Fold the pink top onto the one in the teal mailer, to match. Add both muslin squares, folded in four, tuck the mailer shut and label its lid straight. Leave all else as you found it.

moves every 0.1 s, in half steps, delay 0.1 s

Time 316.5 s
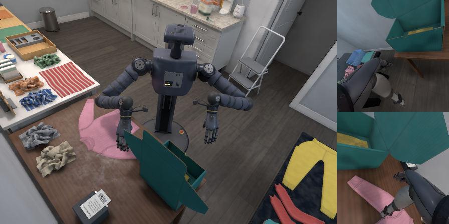C545 R466732420500600500502500400096t515488623i521606624m504606625r487607622l472604602e415726491 L577728440500600500499500600096t515512623i521394624m504394625r488393622l472396602e647709494

hold
R500496500 L500496500
R500484500e500484500 L500484500e500484500
R500468500e500466500 L500466500e500466500
R500454500e500456500 L500454500e500456500
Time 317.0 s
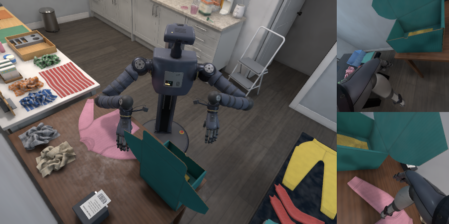C545 R466728420500600500502500400096t515488623i521606624m504606625r487607622l472604602e415723491 L577724440500600500498500600096t515512623i521394624m504394625r488393622l472396602e647706494

R499446503e500452496 L501446502e498452496
R500450500e501456497 L500452500e499456498
R500456500e500458500 L500458500e500458500
R500458500e500458500 L500460500e500458500
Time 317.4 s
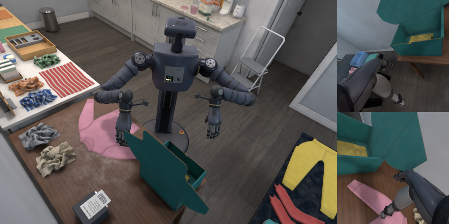C545 R466717420500600500502500400096t515488623i521606624m504606625r487607622l472604602e415713490 L577714440500600500498500600096t515512623i521394624m504394625r488393622l472396602e646696493

R500458500e500460500 L501460502e500460500
R500460500e500460500 L501460502e500462500
R500464500e501462502 L500462500e500462500
R500472500e498464505 L500472500e502464504
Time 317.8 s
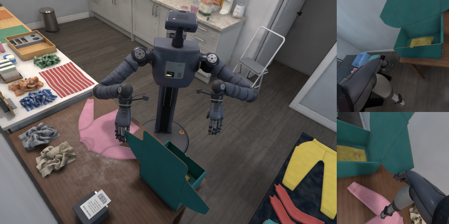C545 R465710420500600500502500400096t515488623i521606624m504606625r487607622l472604602e415706490 L577706440500600500498500600096t515512623i521394624m504394625r488393622l472396602e646689493

R502484499e498478505 L500486500e502476504
R501496502
hold
hold
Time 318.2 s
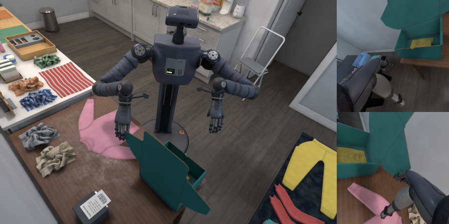C545 R465707420500600500502500400096t515488623i521605624m504606625r487607622l472604602e415701491 L577703440500600500499500600096t515512623i521394624m504394625r488393622l472396602e647684494

hold
Ri500501500
B500500496
B500500486
B500500473
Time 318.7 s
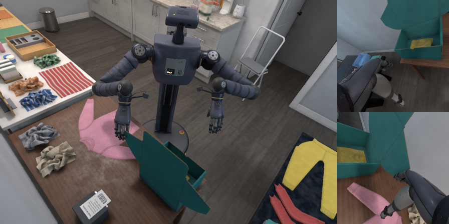C545 R465707421500600500501500400096t515488623i521605625m504606625r487607622l472604602e414702491 L577703439500600500499500600096t515512623i521394624m504394625r488393622l472396602e647684493

R496500500 L496500500 B500500462
B500500452
R496500502 L496498500 B500500443
B500500436
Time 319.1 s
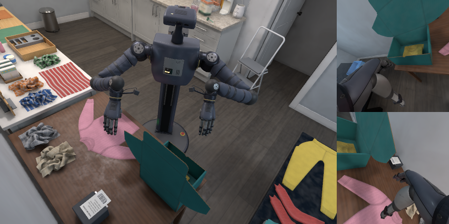C545 R445707431500600500486500401096t515488623i521605625m504606625r487607622l472604602e406701509 L558703433500600500514500599096t515512623i521394624m504394625r488393622l472396602e635684476

B500500430
R498500501 B500500425
B500500422
L498500501 B500500422
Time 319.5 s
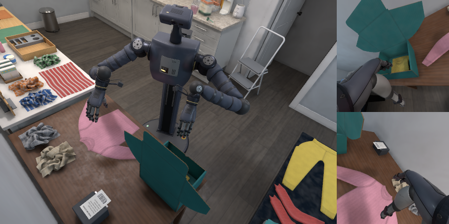C545 R419707452500600500465500406096t515488623i521605625m504606625r487607622l472604602e398701537 L530703429500600500535500594096t515512623i521394624m504394625r488393622l472396602e614684453

B500500423
R501498502 B500500425
B500500430
B500500436
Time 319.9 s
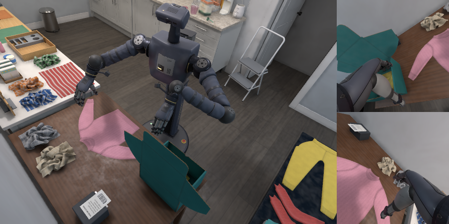C545 R398707479500600500445500417096t515488623i521605625m504606625r487607622l472604602e396701566 L501703431500600500556500583096t515512623i521394624m504394625r488393622l472396602e588684436

R502500499 B500500444
B500500453
L504500498 B500500463
R501498497 B500500474
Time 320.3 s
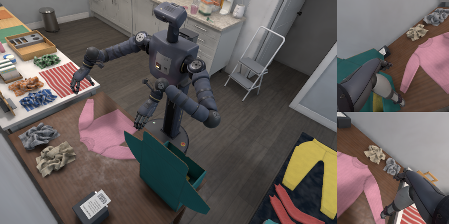C545 R388707497500600500434500425096t515488623i521605625m504606625r487607622l472604602e398701582 L484703436500600500566500575096t515512623i521394624m504394625r488393622l472396602e573684429

R503498496 B500500486
L504498498
hold
L502500499
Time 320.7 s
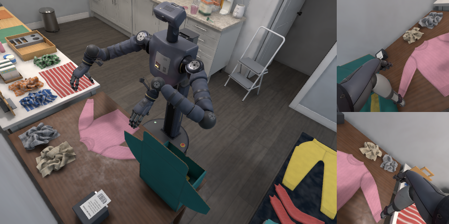C545 R386707502500600500431500428096t515488623i521605625m504606625r487607622l472604602e400701588 L480703437500600500569500572096t515512623i521394624m504394625r488393622l472396602e567684427

R500500500
hold
hold
hold
R503512483500496500500t500507501i500492501m500492500r500493500l500495503 L479514495500502500500t500493501i500507501m500508500r500508500l500505503
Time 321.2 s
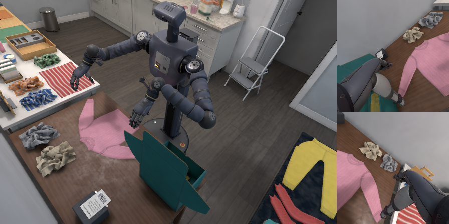C545 R386707502500600500431500428096t515488623i521605625m504606625r487607622l472604602e400701588 L480703437500600500569500572096t515512623i521394624m504394625r488393622l472396602e567684427

R505526466499492498500t500511501i500488501m500488500r500488500l500491505 L457528490501506502500t500489501i500512501m500512500r500512500l500509505
R505532457499492498500t500513501m500488500r500488500l500491504 L445536489503508501500t500488501i500513501m500512500r500512500l500509504
R503534458499492498500t500513500i500495498m500488500r500488500l501490504 L447536489503506501500t500488500i500511500m500512500r500512500l501510504
R504530460497492499500t500512500i500493499m500488500r500488500l501492503 L450536489501506502500t500488500i500511500m500512500r500512500l501508503
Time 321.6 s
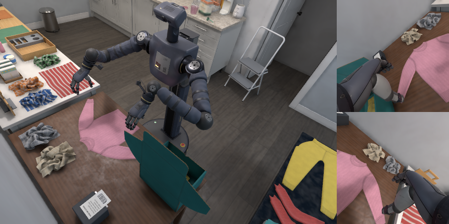C545 R387711496501600500434500425080t515499624i521592627m504595625r488596622l472596607e401704584 L472708436500600501571499570081t515502624i521406626m504405625r488404622l472404606e562687427

R507530461497490499500t500512500i500490500m500488500r500488500l500489502 L451534491502506504500t500488500i500511500m500512500r500512500l500511502
R506530459496490497500t500505500i500488500m500490500r500490500l500493501 L448532490502506504500t500498500i500499500m500501500r500506500l500506501
R504530460498492496500t500504500i500496500m500495500r500495500 L448534490501508502500t500488500i500505500m500502500r500505500l500506500
R504532460499492498500t500503500i500495500m500497500r500497500l500497500 L448536490501508502500t500498500i500503500m500504500l500501500
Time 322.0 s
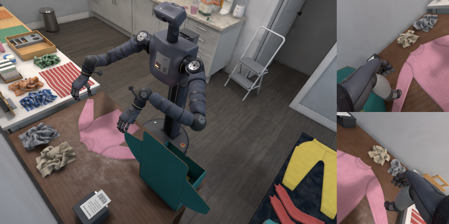C545 R388718487502600498440500420055t515512624i521582626m504581625r488581622l473584610e403706579 L461716434498600503575499567057t515489624i521417626m504417625r488418622l473416610e555692429

R504530460497492499500t500503500 L450534489502506504500t500497500i500504500m500505500r500503500l500503500
R506530459497492499500t500503500m500498500 L450534489502506504500t500500499m500501500
R506532459497492499500t501514498i500492499m500495499 L450534489501506502500t501483497i500509499m500503499
R503536458499492498500t500501500i500500499m500499500 L451540487499506503500t500499500i500503500m500502500
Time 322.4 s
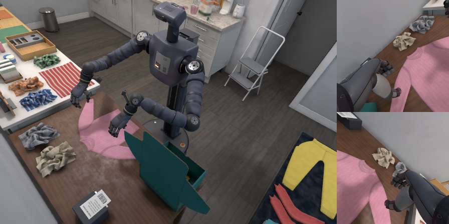C545 R389725478504600498445500417048t515515624i521578626m504578625r488579622l472581610e405709573 L450723431497600504578499562050t515485624i521420626m504420625r488421622l473419610e548696430

R503542458499492498500i500502500m500501500 L451546487499506503500t500490499i500507499m500505499
R503544456 L451548487501506502500t499508501i500497500m500501500
R501546457498496501500 L451546487501506502500e463508512
R501546457498494501500 L453548486
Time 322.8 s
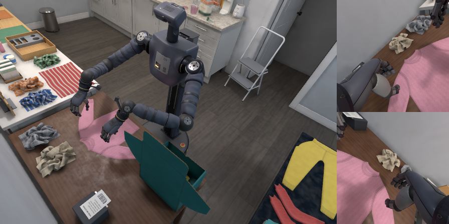C545 R390734468505600497449501414046t515517624i521578625m504577625r488578622l472581610e408711567 L439733429497600505581500559037t515477624i521426625m504424625r488421622l473419610e540699433

R501544457499494498500 L453548486501504502500
R503544458499494498500 L451548487501506502500
R503542461498494501500 L455544487500506500500
R501526475 L474528493
